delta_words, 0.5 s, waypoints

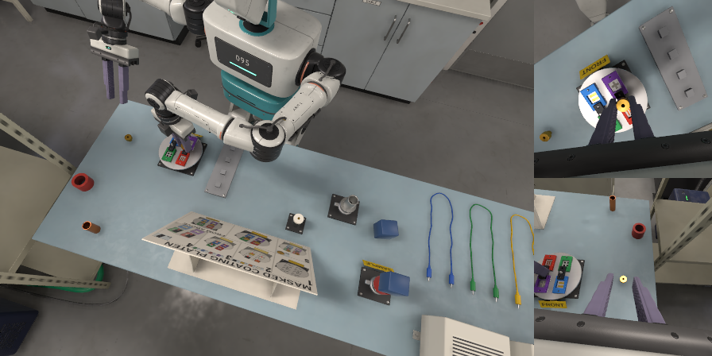R -456 720 593, -21 82 -54, -93 0 37, 38. L -251 826 480, 0 100 0, 79 0 -61, 23. Base. Camera 910, 4 92 40, 100 -4 0

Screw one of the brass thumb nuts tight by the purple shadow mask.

R right 0 L near 1 cw 58 close 23 B500500500
